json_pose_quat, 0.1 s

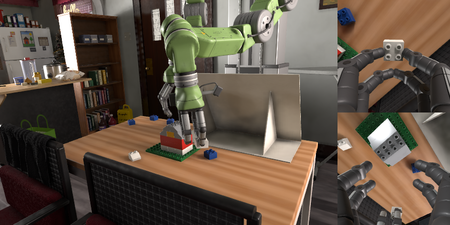R 450 45 161, 0 -1 -100, -89 46 0, 68, tips 19 -42 146, 18 42 146, -18 42 146, -18 -41 146. L 542 185 119, -7 5 -100, 61 79 0, 24, tips 19 19 146, 18 -21 146, -18 -5 141, -18 5 141. Base. Camera 993 597 358, -64 -72 -25, -73 68 -6
{"right": {"position": [0.450, 0.045, 0.161], "rotation": [0.001, 0.520, -0.854, 0.003], "gripper": 0.068, "thumb": [0.019, -0.042, 0.146], "index": [0.018, 0.042, 0.146], "middle": [-0.018, 0.042, 0.146], "ring": [-0.018, -0.041, 0.146]}, "left": {"position": [0.542, 0.185, 0.119], "rotation": [0.041, -0.323, -0.945, -0.012], "gripper": 0.024, "thumb": [0.019, 0.019, 0.146], "index": [0.018, -0.021, 0.146], "middle": [-0.018, -0.005, 0.141], "ring": [-0.018, 0.005, 0.141]}, "base": [0.000, 0.000, 0.000]}

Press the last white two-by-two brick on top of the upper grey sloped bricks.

{"right": {"position": [0.449, 0.043, 0.161], "rotation": [-0.001, 0.520, -0.854, 0.002], "thumb": [0.019, -0.041, 0.146], "ring": [-0.018, -0.042, 0.146]}, "left": {"position": [0.541, 0.183, 0.120], "rotation": [0.040, -0.323, -0.945, -0.014], "gripper": 0.010, "thumb": [0.019, -0.013, 0.129], "index": [0.018, 0.025, 0.118], "middle": [-0.018, 0.022, 0.123], "ring": [-0.018, -0.022, 0.123]}, "base": [0.000, 0.001, -0.004]}
